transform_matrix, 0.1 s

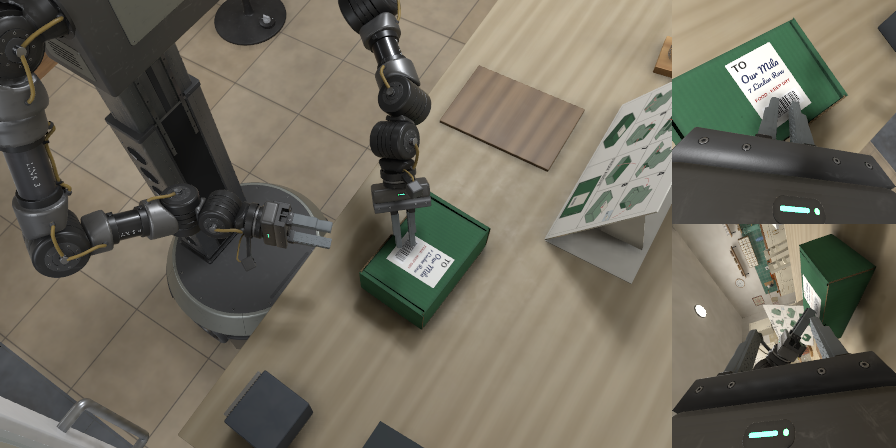R 469 -85 172, 90 42 -12, -14 0 -99, 70. L 583 22 101, 44 -47 -76, -74 -68 0, 16. Base. Camera 894 -478 1265, -34 34 -88, 80 59 -8
right matrix: 0.414 -0.136 0.900 0.469 -0.909 0.000 0.418 -0.085 -0.057 -0.991 -0.123 0.172; gripper: 0.070
left matrix: 0.516 -0.736 0.439 0.583 -0.564 -0.677 -0.472 0.022 0.645 -0.004 -0.764 0.101; gripper: 0.016
base: 0.000 0.000 0.000

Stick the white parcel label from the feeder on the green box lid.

right matrix: 0.413 -0.138 0.900 0.470 -0.909 0.000 0.417 -0.085 -0.058 -0.990 -0.125 0.172
left matrix: 0.516 -0.737 0.437 0.581 -0.563 -0.676 -0.475 0.021 0.645 -0.001 -0.764 0.090
